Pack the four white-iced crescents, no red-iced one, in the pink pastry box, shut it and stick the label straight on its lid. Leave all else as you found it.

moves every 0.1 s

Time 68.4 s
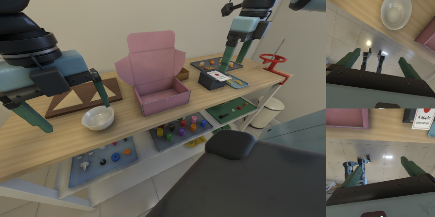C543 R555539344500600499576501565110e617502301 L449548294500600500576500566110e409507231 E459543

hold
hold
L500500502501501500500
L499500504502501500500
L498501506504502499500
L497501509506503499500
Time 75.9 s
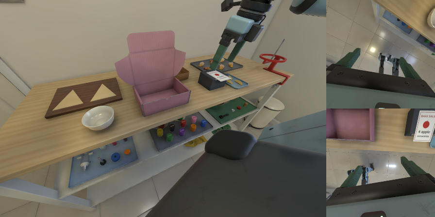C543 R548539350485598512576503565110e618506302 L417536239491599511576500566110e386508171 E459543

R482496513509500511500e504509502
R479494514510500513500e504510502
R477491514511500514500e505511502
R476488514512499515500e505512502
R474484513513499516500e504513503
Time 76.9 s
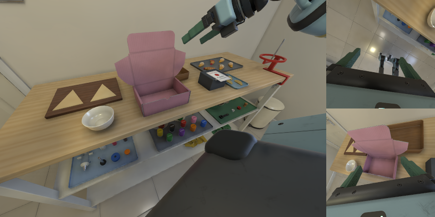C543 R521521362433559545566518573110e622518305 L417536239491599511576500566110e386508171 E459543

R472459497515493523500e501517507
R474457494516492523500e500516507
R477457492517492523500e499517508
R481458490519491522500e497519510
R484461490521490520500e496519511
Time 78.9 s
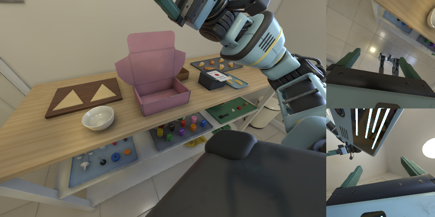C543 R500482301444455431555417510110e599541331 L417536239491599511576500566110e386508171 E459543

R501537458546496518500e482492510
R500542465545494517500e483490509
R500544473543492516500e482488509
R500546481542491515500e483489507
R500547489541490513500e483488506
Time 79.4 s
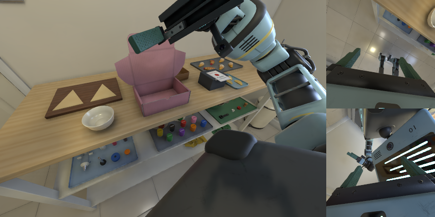C543 R500504284461507408580453463110e590536336 L417536239491599511576500566110e386508171 E459543

R500545497539489511500e484486505
R499544504538488510500e485485504
R499541510536487508500e486484503
R500536516535487506500e487484502
R500531521533488504500e488484501
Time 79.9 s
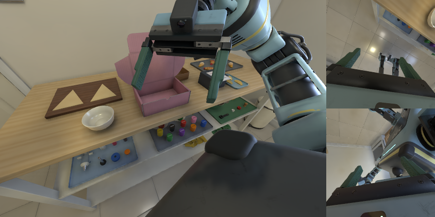C543 R500525286474556422593493464110e582528338 L417536239491599511576500566110e386508171 E459543

R500526524531489503500e488484500
R501521526530489501500e490483499
R501516527528489500500e490484499
R501512527526490499500e490484498
R502508527524491498500e492486498
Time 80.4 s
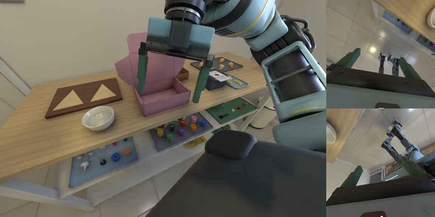C543 R500537299484590458598511487110e577520337 L417536239491599511576500566110e386508171 E459543

R503505526522492497500e493488498
R503501525520493497500e493489498
R502499523518494496500e494489498
R502497520516495496500e495488497
R503497518514496496500
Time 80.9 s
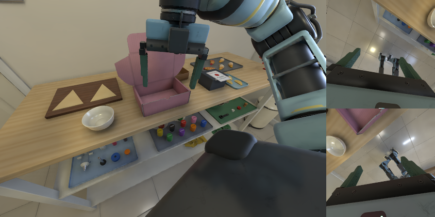C543 R501539313493599493600507505110e574514336 L417536239491599511576500566110e386508171 E459543

R503496515512497497500
R502496513509498498500
R502496510507498498500
R501497508506498498500
R501498505505499498500
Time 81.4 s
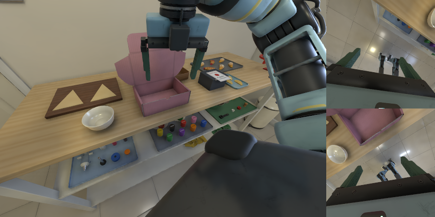C543 R503537320498599512599501511110e572512335 L417536239491599511576500566110e386508171 E459543

R500499502
hold
R500500501
hold
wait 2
B500498500
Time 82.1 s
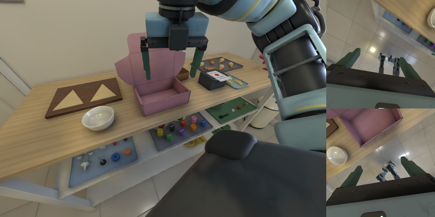C543 R503536321499599514599500511110e572511335 L417536239491599511576500566110e386508171 E459543

B501495500
B502491499
B502487499
B502484499
B503481499
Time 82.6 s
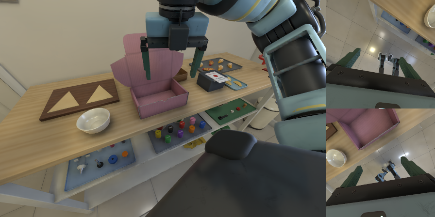C543 R503536321499599514599500511110e572511335 L417536239491599511576499566110e386508171 E460543

B504478498
B504476498
B505473498
B505471498
B505468498
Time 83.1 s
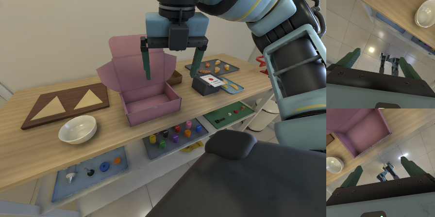C543 R503536321499599514599500511110e572511335 L417536239491599511576499566110e386508171 E460543

B505466498
B506464497
B506463497
R500500500 B507462497
B507462497
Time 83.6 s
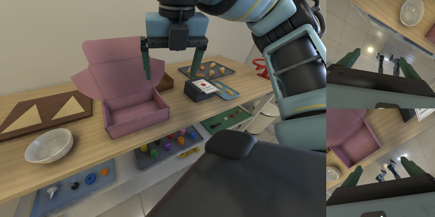C543 R503536321499599514599500511110e572511335 L417536239491599511576500566110e386508171 E459543

B507461497
B506461498
B506460498
B506461497
B507461497
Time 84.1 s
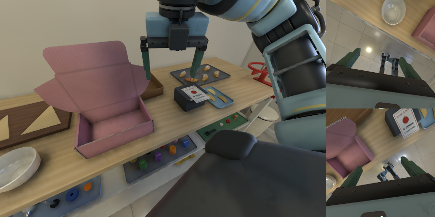C543 R503536321499599514599500511110e572511335 L417536239491599511576500566110e386508171 E459543

B507462497
B506463497
B505465497
B505467498
B505469498
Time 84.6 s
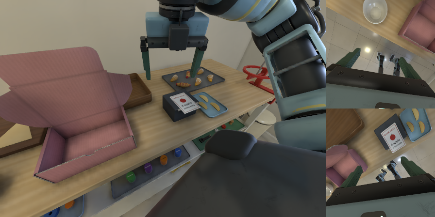C543 R503536321499599514599500511110e571511335 L417536239491599511576500566110e386508171 E459543

B505472498
B505474498
B504476498
B503479499
B503482499
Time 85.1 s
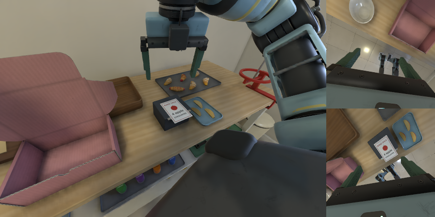C543 R503536321499599514599500511110e572511335 L417536239491599511576500566110e386508171 E459543

B503486499
B502489499
B501492499
B501495500
hold
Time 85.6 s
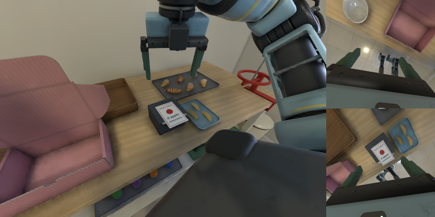C543 R503536321499599514599500511110e572511335 L417536239491599511576500566110e386508171 E459543

hold
hold
hold
hold
hold
